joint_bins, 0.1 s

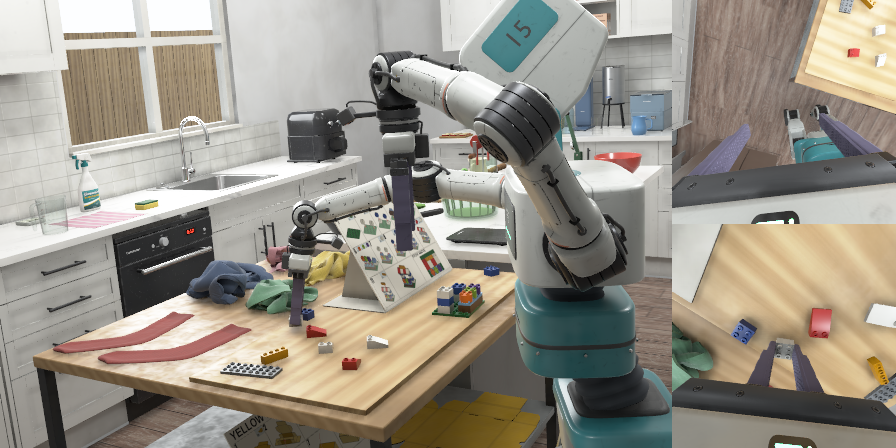R joints 96 40 -114 51 -74 68 4, 638 -399 43, 17 1 -98, -7 100 0, 30. L joints 154 40 -112 104 141 -101 60, 326 181 371, 0 0 -100, 0 -100 0, 128. Torso joints 374. Base. Camera 260 1450 657, 14 -97 -20, -99 -12 -8

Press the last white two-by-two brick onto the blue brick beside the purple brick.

129 128 128 128 128 129 128 38 128 128 128 128 128 128 128 255 128 128 128 128
